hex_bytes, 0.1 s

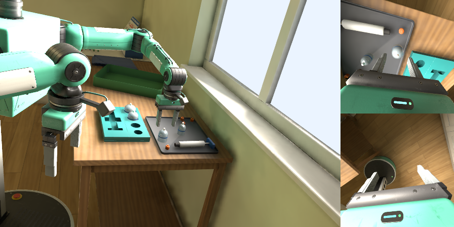R -169 392 555, 0 100 0, -11 0 -99, 110. L 80 545 1104, 0 100 1, -94 0 -34, 59. Base. Camera 633, 7 41 91, 98 -18 0

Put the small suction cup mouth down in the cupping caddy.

8008008008008008000007FF80582B800800800774800800800
